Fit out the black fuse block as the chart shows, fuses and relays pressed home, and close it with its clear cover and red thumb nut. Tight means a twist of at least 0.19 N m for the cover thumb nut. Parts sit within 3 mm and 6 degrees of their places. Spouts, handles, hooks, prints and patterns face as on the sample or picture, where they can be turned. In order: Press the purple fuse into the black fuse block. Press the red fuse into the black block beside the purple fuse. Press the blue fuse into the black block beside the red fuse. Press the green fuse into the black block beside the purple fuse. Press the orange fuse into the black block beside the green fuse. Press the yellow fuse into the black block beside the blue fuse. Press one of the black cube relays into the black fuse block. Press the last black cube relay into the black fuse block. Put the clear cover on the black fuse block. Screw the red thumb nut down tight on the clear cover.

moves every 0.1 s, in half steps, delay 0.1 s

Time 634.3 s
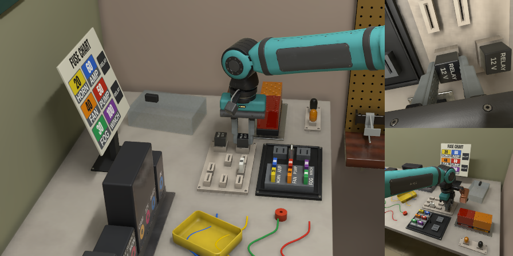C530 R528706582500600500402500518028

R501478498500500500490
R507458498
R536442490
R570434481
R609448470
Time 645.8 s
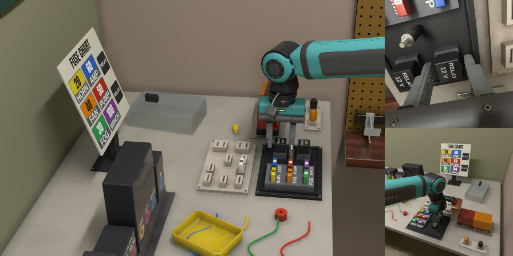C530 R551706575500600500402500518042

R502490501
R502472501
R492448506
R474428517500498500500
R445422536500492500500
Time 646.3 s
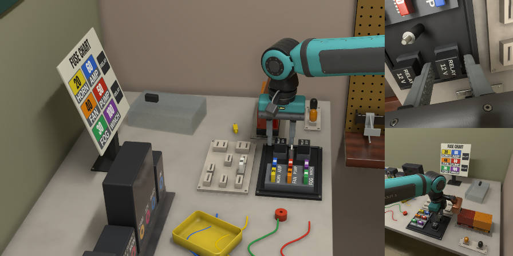C530 R550703575500600500402500518042

R419434555500484500500
R396452569500472500500
R385472578500458500500
R377484582500446500500
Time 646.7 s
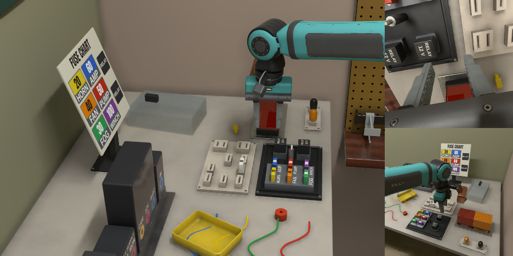C530 R541693581500600500401500512042

R375492584500436500500
R375496584500430500497
R375498584500426500500
R375498584499424502500
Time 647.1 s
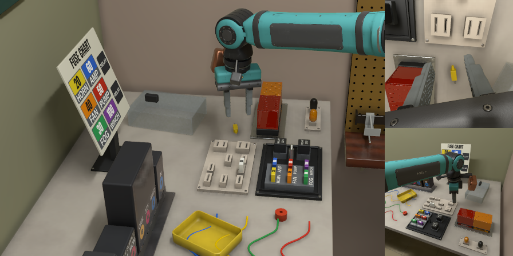C530 R523691594501600500402501482042

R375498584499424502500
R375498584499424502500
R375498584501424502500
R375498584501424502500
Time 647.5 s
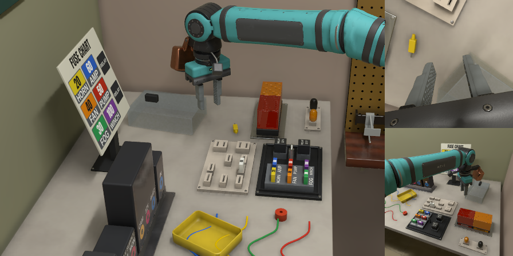C530 R504691607500600500416500446039

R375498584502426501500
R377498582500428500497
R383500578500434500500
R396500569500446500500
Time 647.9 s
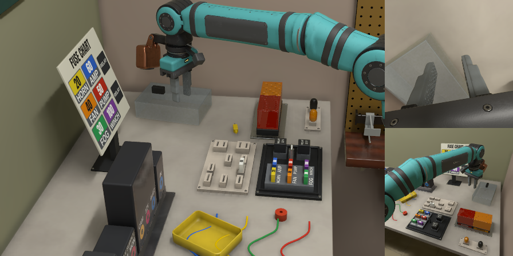C530 R485691619500600500442500419036

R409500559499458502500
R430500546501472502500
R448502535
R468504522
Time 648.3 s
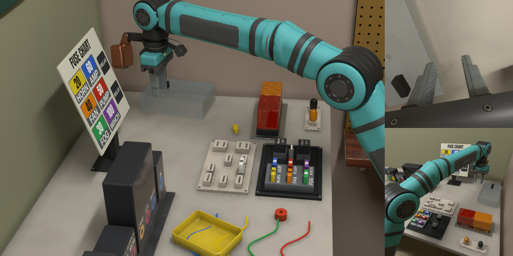C530 R471692629500600500464500407036

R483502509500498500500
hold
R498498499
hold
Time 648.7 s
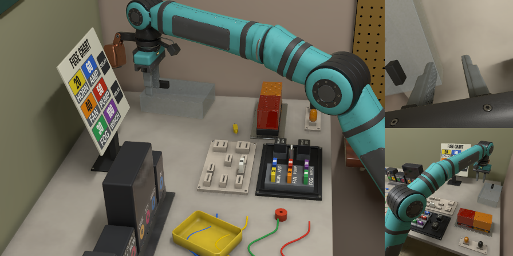C530 R467692632500600500467500405036

hold
R506498514
R512498529
R517498547
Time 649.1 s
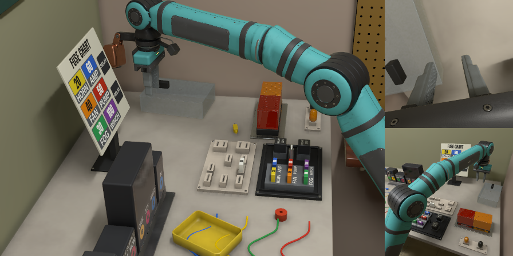C530 R467692633500600500467500406036

R521498556500498500500
R523498561
R524498566
R524500566
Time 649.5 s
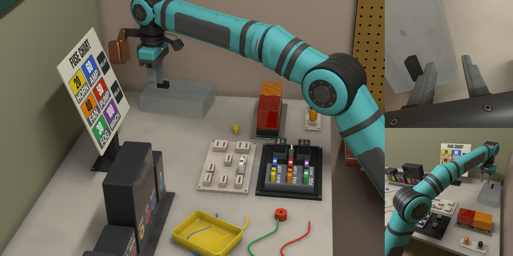C530 R469693642500600500468500405036

R523504563
R521514556502498501500
R518526545
R510534528
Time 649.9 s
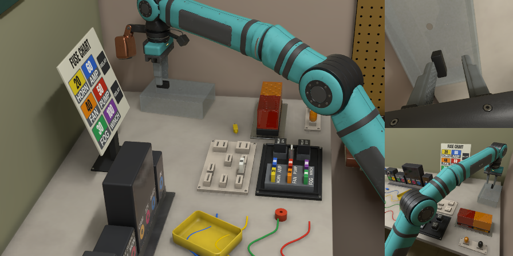C530 R473694651500600500468500405036

R506534514
R505524506
R502512499500500500464
hold
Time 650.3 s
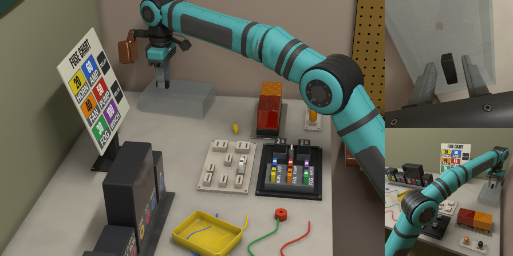C530 R474699654500600500469500405035

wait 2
R501496498
R502480499
R503458497
R510422488500498500500
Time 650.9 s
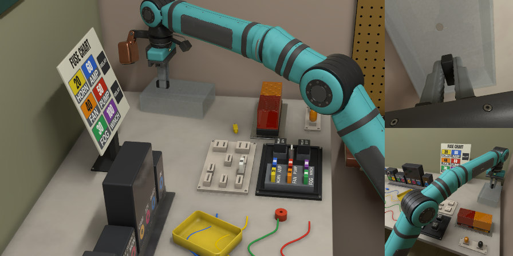C530 R474699654500600500469500405014

R518392476500496500500
R535382452500488500500
R555388429500480500500
R575410403500470500500
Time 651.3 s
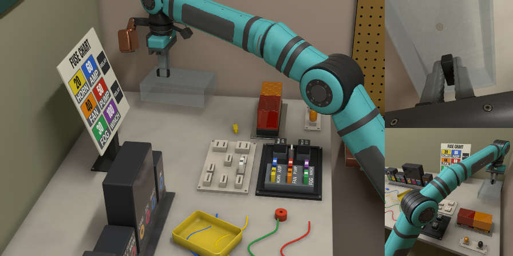C530 R475687652500600500471500404014

R588432386500460500500
R595458378501448498500
R597478372501438498500
R597490370501432498500
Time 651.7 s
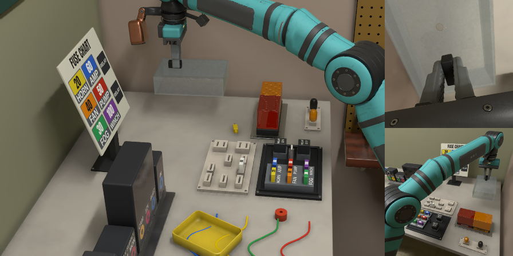C530 R486676637499600500488500401014

R600494369500430500500
R601494370498430499500
R601496370498428499500
R600496369498428499500
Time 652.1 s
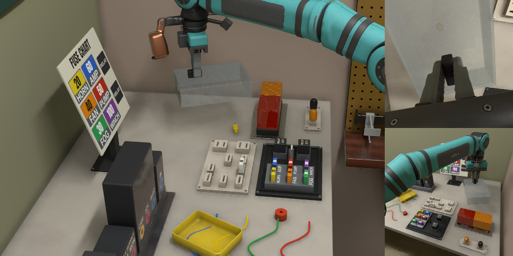C530 R500675619500600501523501403014

R599496371500428500500
R601496371500428500500
R601496370501428498500
R600496369501428498500
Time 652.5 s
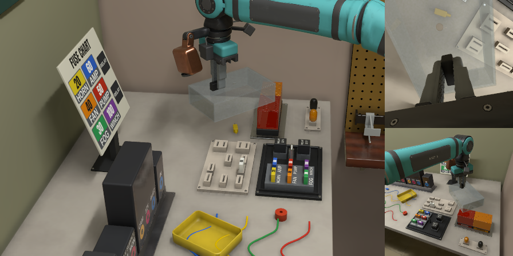C530 R515675600499600500557501418014

R599496371501428498500
R599496371498430499500
R599496371498432499500
R601498371498436499500
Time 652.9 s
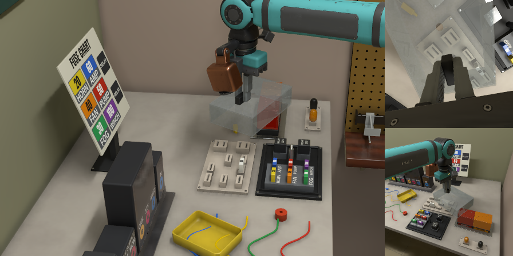C530 R527675583500600501580501441014

R598502373501444498500
R597508377501454498500
R589516385501466498500
R574530407500478500500
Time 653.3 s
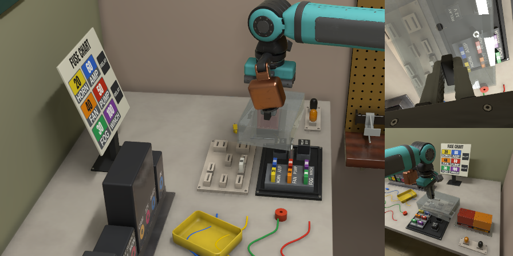C530 R543676562500600501596500472014

R554542432
R533546460498494499500
R519544479
R509530490
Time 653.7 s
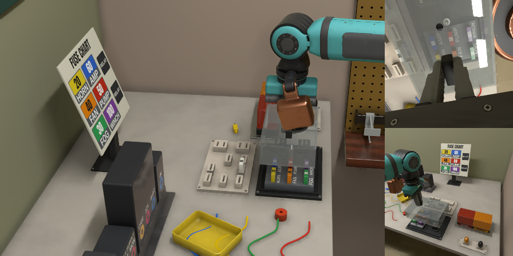C530 R553681550500600500598500481014

hold
hold
hold
R502496501502500501500
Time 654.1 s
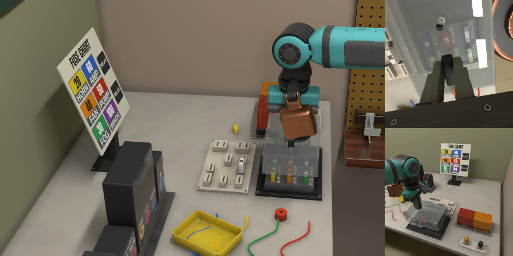C530 R553685549500600500598500482014

hold
hold
R500514500
R500532500
R500546500
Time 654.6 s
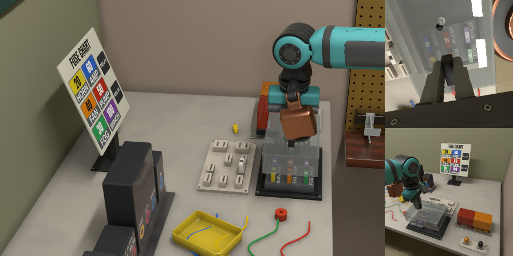C530 R553685549500600500598500482014

R501550498
R502544499
R502536499
R502528499
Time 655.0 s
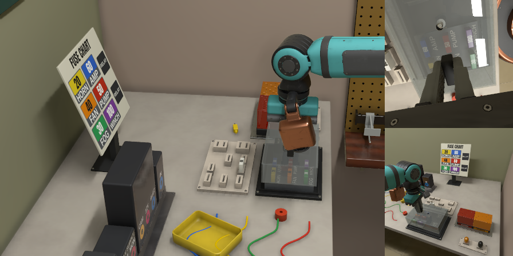C530 R553692549500600500598500482014

R502522499
R502516501
R502512501
hold
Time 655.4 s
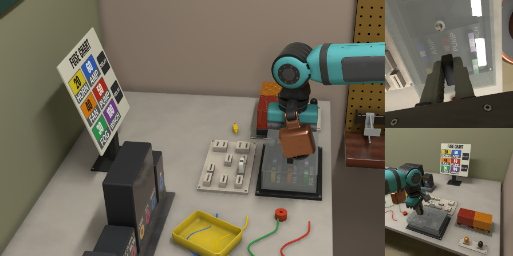C530 R553697549500600500598500482014

hold
hold
R502504499500500500522
hold
hold
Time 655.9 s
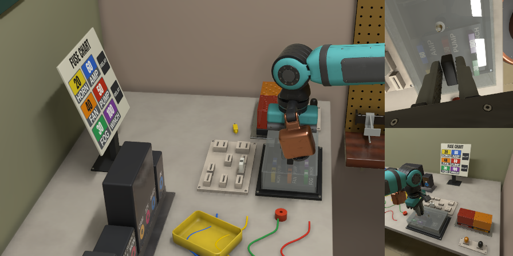C530 R553698549500600500598500482031

hold
R502488499
R501468498
R496454484500498500500
R490448455
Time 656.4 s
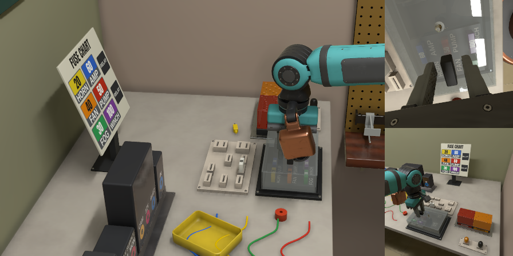C530 R553697549500600500598500482036

R482456421500490500500
R474470392500480500500
R469488374500468500504
R465506364500458500500
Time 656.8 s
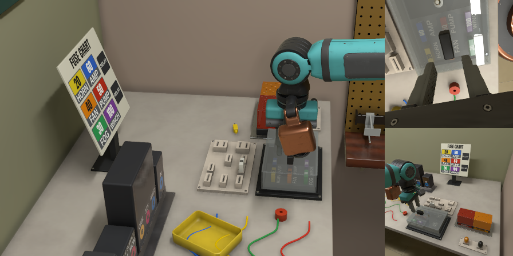C530 R551690540500600501599500486036

R467530371500450500500
R473554388498446499500
R480570415498450501500
R487578444498458501500
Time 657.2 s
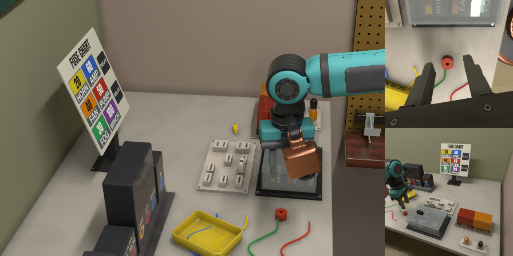C530 R546693522500600501600500508040

R493572467498468501503
R498560485
R500542492
hold
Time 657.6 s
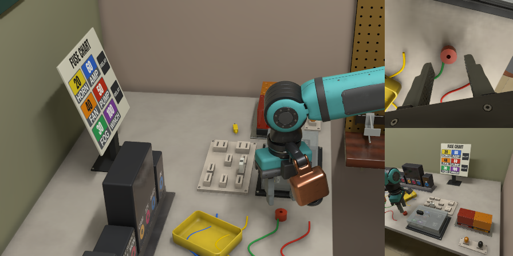C530 R544704515500600500596500527043

R502510499
hold
hold
hold
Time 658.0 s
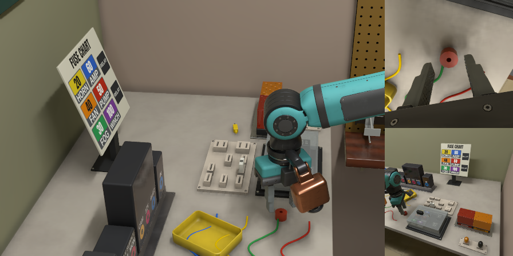C530 R544707514500600500596500528043

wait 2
R502514501
R501528502
R501538502500498500500
R502538501
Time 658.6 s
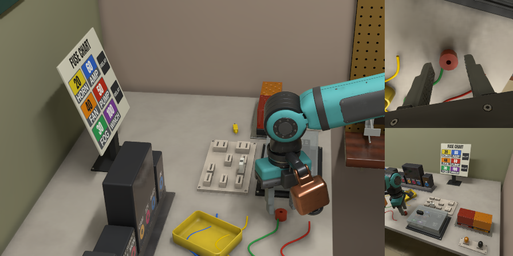C530 R544709514500600500596500528043

R502526501
hold
hold
R500500500500500500460
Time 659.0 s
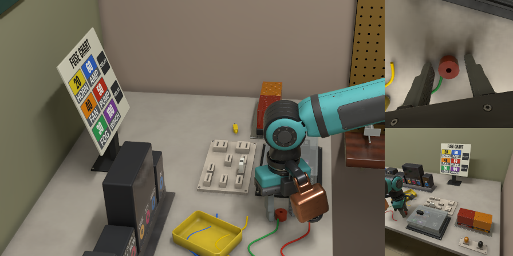C530 R544714515500600500596500529043

R501498498500500500460
R501498498500500500472
R502498499
R502496501
R502480501
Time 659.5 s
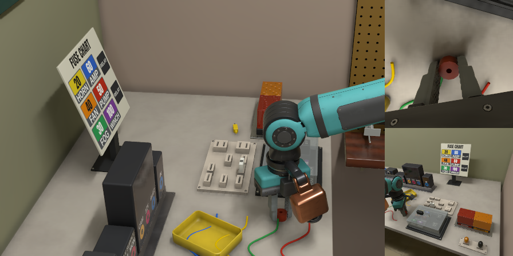C530 R544714514500600500596500529025

R501460502
R504426507500498500500
R507400519500492500500
R512386543500480500500
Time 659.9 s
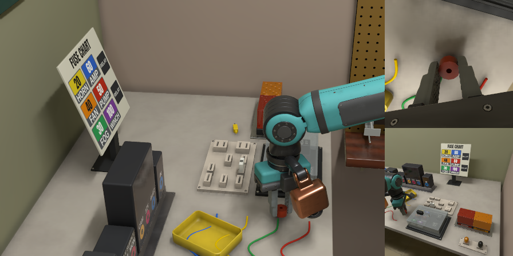C530 R544710515500600500596500529025

R519386568502470501500
R527404600502460501500
R533428620502454501500
R537456636502450501500
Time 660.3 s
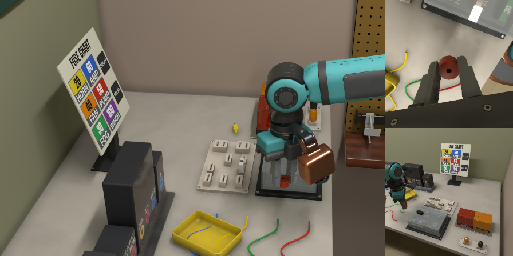C530 R546694523500600500591500541025

R536478644502448499500
R537492642502448499500
R535502636502450499500
R532512618502460499500
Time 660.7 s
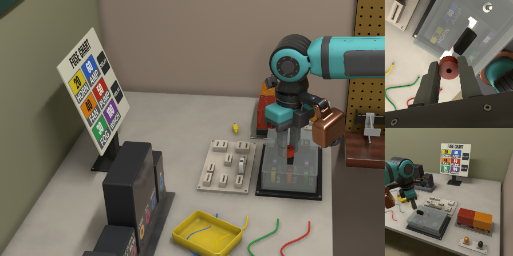C530 R551688543499600500578501563025

R527518598502470501500
R519526568
R513530541
R507524519
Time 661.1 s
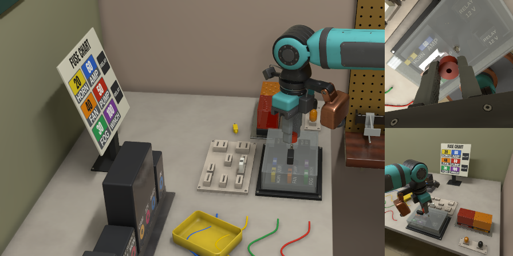C530 R555690559499600500565500576025

hold
hold
hold
hold
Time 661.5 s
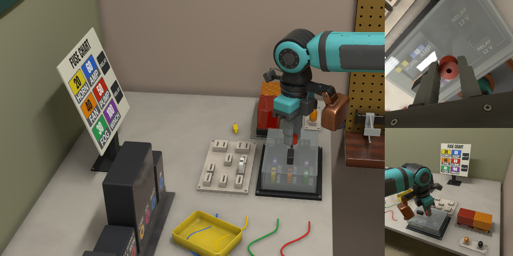C530 R556694561500600500564500577025

R500502500
R500506500
R500510500
R500514500
R502516501
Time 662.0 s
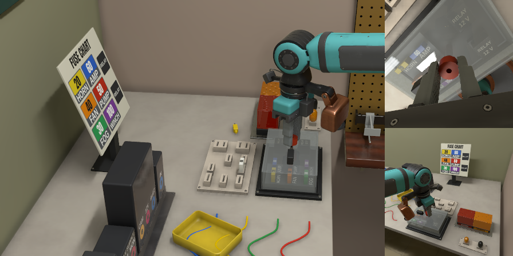C530 R555694561500600500564500577025

R502518499
R502516499
hold
hold
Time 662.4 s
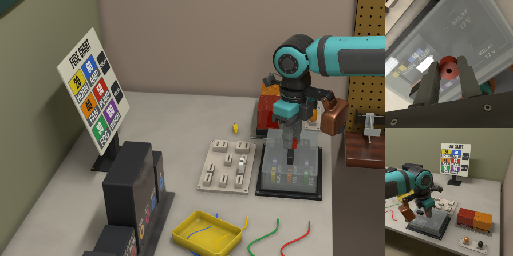C530 R555697561500600500564500577025

hold
R501506498500516500506
R501506498500536500500
R501506498500574500500
R502506499500610500500
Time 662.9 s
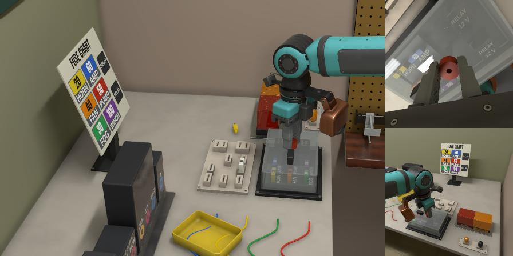C530 R555697561500600500568500573025

R502506499500636500500
R502506499500650500500
R501506498500656500500
R501506498500658500500
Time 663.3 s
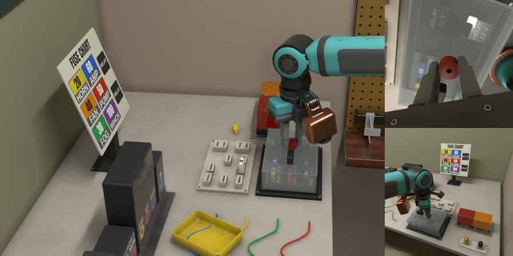C530 R556697561500600501597500523025

R501504498500660500500
R501504498499660502500
R501504498499660502500
R501504498501658502500
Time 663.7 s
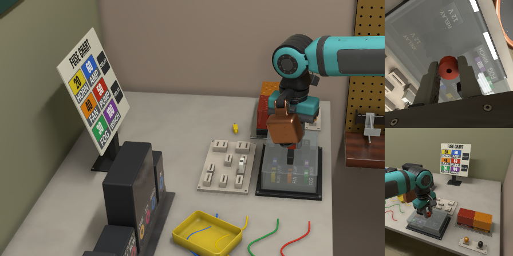C530 R556697561501600500589499455025

R501504498501658502500
R501504498501658502500
R501504498501660502500
R500504500502660501500
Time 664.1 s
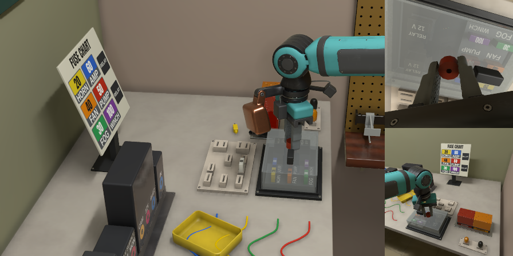C530 R556697561501600500520500402025

R498504499502660501500
R498504499502658501500
R498504499502658501500
R500504500502658501500
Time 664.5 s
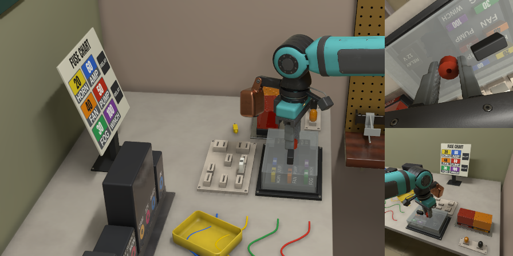C530 R556697561500600500443500418025

R500504500502660501500
R500504500502660501500
R500504500500660500500
R500504500500658500500
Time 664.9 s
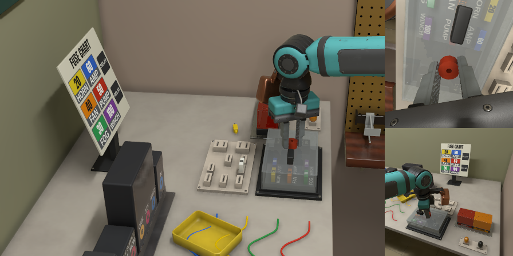C530 R556697561500600500401500483025

R500504500500658500500
R500504500501658498500
R500504500501660498500
R500504500500660500500
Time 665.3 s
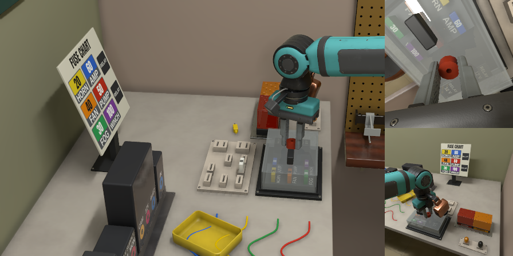C530 R556697561500600500419500559025

R500504500500660500500
R500504500500656500500
R500504500500636500500
R500504500500610500500
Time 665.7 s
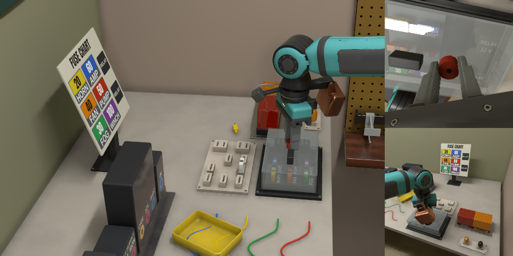C530 R555697561500600500487500599025

R500504500500574500500
hold
hold
hold
